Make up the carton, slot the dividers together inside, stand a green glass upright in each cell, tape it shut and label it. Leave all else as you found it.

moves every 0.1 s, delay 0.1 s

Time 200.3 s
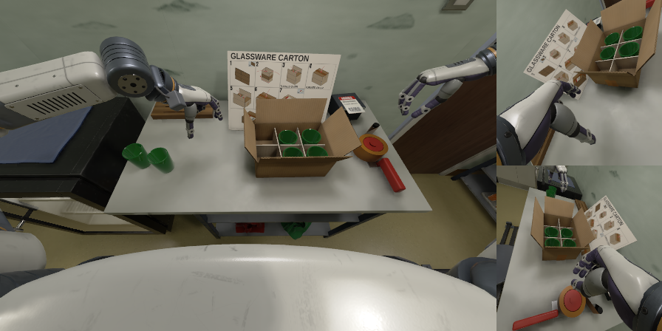C557 R616577346487597479414500552010t515534624i521559625m504559625r488560622l472562609e634562272 L466588344500600500432500426091t515507625i524400625m507400625r490460566l478461559e377545291 E500557

L447521495e474507454
L448520495
L448520496
L447521495
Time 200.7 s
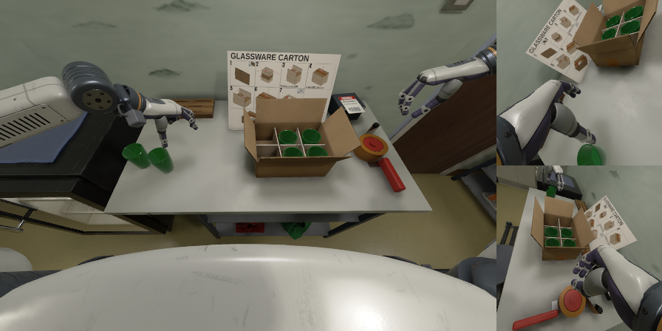C557 R616577346487597479414500552010t515534624i521559625m504559625r488560622l472562609e634562272 L445596341500600500432500426091t515507625i524400625m507400625r490460566l478461559e366548273 E500557

L448521495
L447521495
L458517496
L478509498
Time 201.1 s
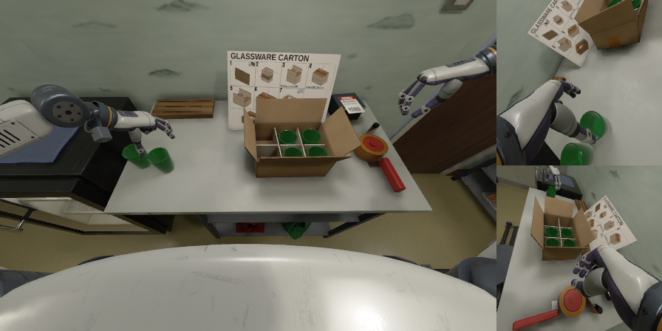C557 R616577346487597479414500552010t515534624i521559625m504559625r488560622l472562609e634562272 L424605340500600500433500426091t515507625i524400625m507400625r490460566l478461559e361551257 E500557

hold
hold
hold
hold
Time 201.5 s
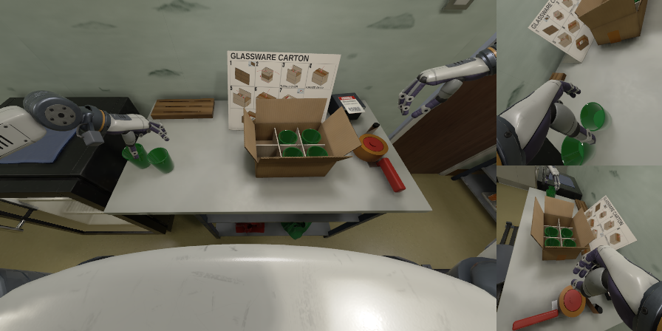C557 R616577346487597479414500552010t515534624i521559625m504559625r488560622l472562609e634562272 L421606339500600500432500426091t515507625i524400625m507400625r490460566l478461559e360551253 E500557

hold
L500514501
L500528501t500497500i500505500m500504500
L500533501
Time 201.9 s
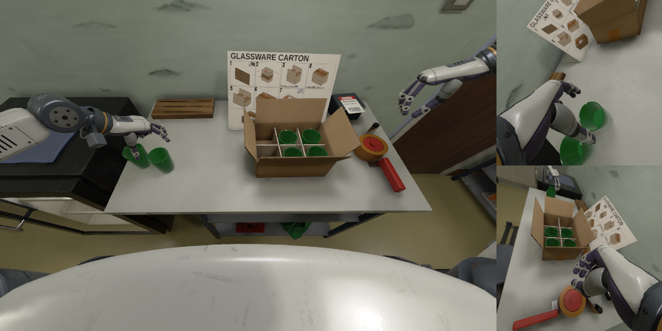C557 R616577346488597479414500552010t515534624i521559625m504559625r488560622l472562609e634562272 L421610339500600500432500426091t515506625i524400625m507400625r490460566l478461559e361551254 E500557

L499529500t500497500
L500517500t500498500
Lt500491501i499504501m500505500r500500498l501499498
Lt500499500i500501500m500501500r500500499l501500500
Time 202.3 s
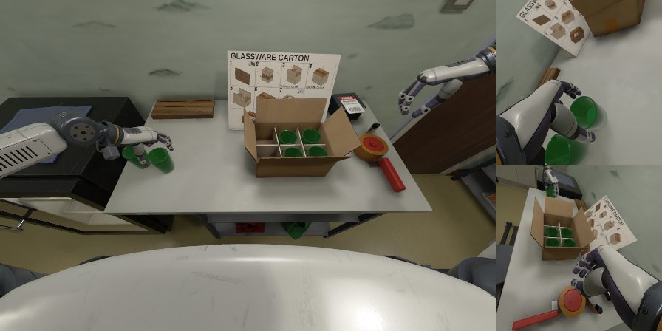C557 R616577346488597479414500552010t515534624i521559625m504559625r488560622l472562609e634562272 L421619339500600500432500426083t515503625i524405625m506404625r490460566l478461559e361553255 E500557

Lt500494501i499504501m500504500r500500498l500500499
Lt500495499i500508499m500509500r500500501l500500501
Lt500493499i500510500m500511500l500500501
Lt500507499m500505500
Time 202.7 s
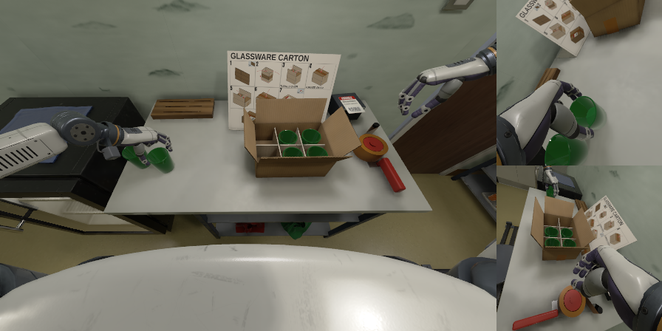C557 R616577346488597479414500552010t515534624i521559625m504559625r488560622l472562609e634562272 L421619340500600500432500426068t515496625i523412626m506412626r490460565l479461559e361553255 E500557

Lt500501500i500499500
Lt500489500i500502500m500504499r500500498l500500498
Lt501478500i499506500m500508499r500500497
Lt501478499i499509499m500509498r500500497l501500497
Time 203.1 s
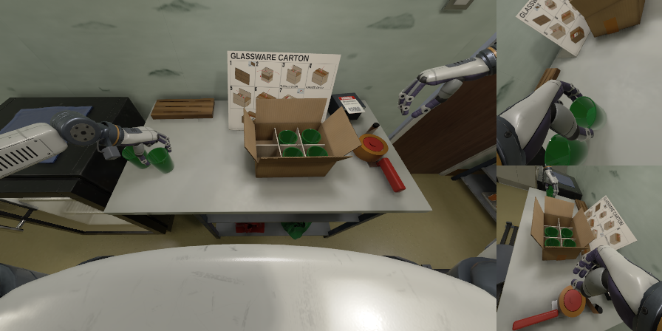C557 R616577346488597479414500552010t515534624i521559625m504559625r488560622l472562609e634562272 L421619340500600500432500426067t515497625i524414626m506415625r490460566l479461559e361553255 E500557

L500496500t501479498i499512499m500512498r500500497l501499497
L500477500r500500497
L501455500r500500497l500500498
L503444500r500500497l500500498
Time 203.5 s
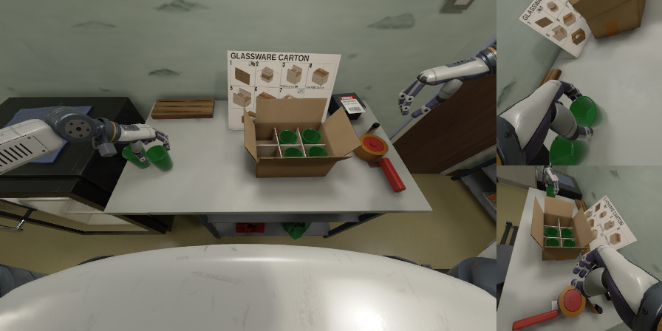C557 R616577346488597479414500552010t515534624i521559625m504559625r488560622l472562609e635562272 L421614339500600500432500426063t516494625i524415625m506416625r490460561l479460555e361552254 E500557

L506444500l500500498
L515450501r500499497l500499498
Re500500500 L526458503e504491518
L538467504e507489529
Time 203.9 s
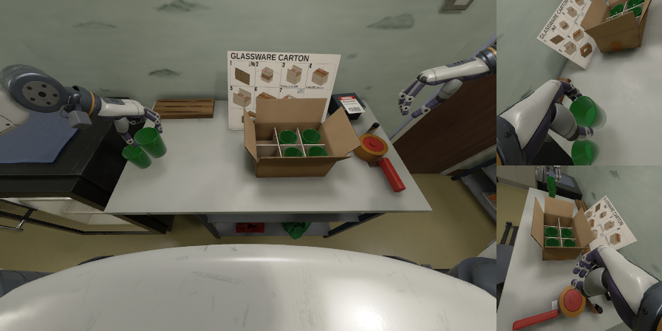C557 R616577346488597479414500552010t515534624i521559625m504559625r488560622l472562609e635562272 L425592340500600500432500426063t516494625i524415625m506416625r490459558l479460553e361550255 E500557

L547472505r499499499l500499499
L553476504
L554475505
L553475505r500499499l500499499
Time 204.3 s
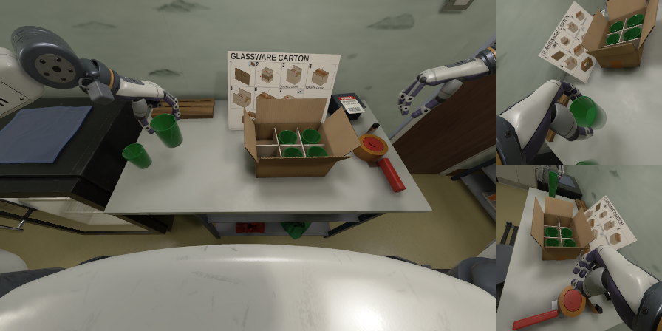C557 R616577346488597479414500552010t515534624i521559625m504559625r488560622l472562609e634562272 L444581341500600500432499426063t516494625i524415625m506416625r490458557l478459552e365546269 E500557

L553476505e524481543
L553475505
L554476504
L554480502
